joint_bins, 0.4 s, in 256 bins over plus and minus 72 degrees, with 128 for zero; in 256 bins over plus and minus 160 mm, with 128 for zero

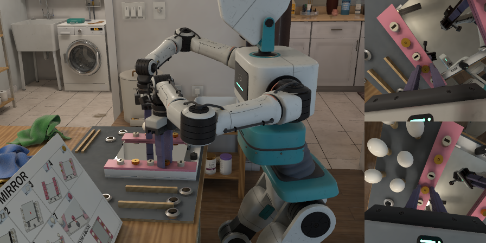R joints 108 37 -110 101 -77 79 57, 460 -163 62, 0 0 -100, -6 100 0, 32. L joints 89 30 -85 109 91 -95 -138, 408 87 62, 0 0 -100, -59 -80 0, 32. Torso joints 292. Base. Camera 430 1302 651, -6 -94 -35, -100 7 -2

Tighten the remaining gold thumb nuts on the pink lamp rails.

124 129 133 128 125 130 67 63 128 128 127 128 128 128 214 63 129 128 128 128
